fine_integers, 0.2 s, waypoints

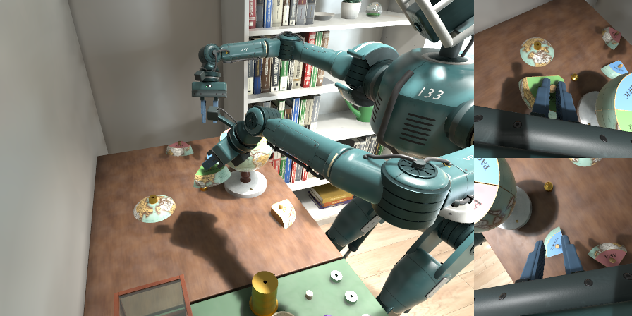R 485 -408 170, 16 38 -91, 93 -38 0, 26. L 557 -128 186, 44 -54 -72, -77 -64 1, 11. Base. Camera 704 518 616, -27 -80 -53, -95 32 -1
48548,-40802,17036,-23729,-15954,-5134,2552,55729,-12791,18611,23996,-11161,9666,1079,0,0,0

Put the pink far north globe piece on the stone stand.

51889,-45276,13910,-26300,-13861,-4142,2552,50244,-14300,22033,23295,-12092,9398,0,-3,-4,1
